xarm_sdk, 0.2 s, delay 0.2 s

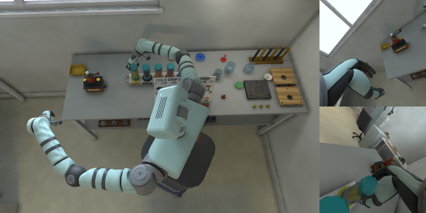R 521 -403 182, 0 -1 -100, 61 79 -1, 53, tips 13 8 105, 18 74 105, 3 73 105. L 651 194 359, 0 0 -100, -83 56 0, 40, tips 13 -13 105, 18 -66 105, 4 -65 105. Base. Camera -52 251 1419, 19 -35 -92, -88 -47 -1
right.set_servo_cartesian([520.9, -403.0, 182.2, -179.7, 0.0, 142.3])
right.set_gripper_position(556)
right.move_thumb(12.6, 8.1, 104.6)
right.move_index(18.0, 73.5, 105.3)
right.move_middle(3.1, 73.3, 105.2)
left.set_servo_cartesian([651.1, 194.1, 359.0, -180.0, 0.0, -123.9])
left.set_gripper_position(422)
left.move_thumb(12.7, -12.8, 104.5)
left.move_index(18.0, -65.7, 105.0)
left.move_middle(3.7, -65.2, 105.1)
base.move(0.0, 0.0, 0.0)

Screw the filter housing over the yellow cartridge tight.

right.set_servo_cartesian([519.1, -401.0, 180.4, -179.8, -0.3, 96.8])
right.set_gripper_position(397)
right.move_thumb(13.4, 23.0, 103.5)
right.move_index(17.0, 62.8, 105.2)
right.move_middle(3.2, 66.9, 105.0)
left.set_servo_cartesian([651.4, 193.8, 358.9, -179.9, 0.1, -123.9])
left.set_gripper_position(424)
left.move_thumb(12.8, -12.6, 104.6)
left.move_index(18.1, -65.6, 105.9)
left.move_middle(3.7, -65.3, 105.1)
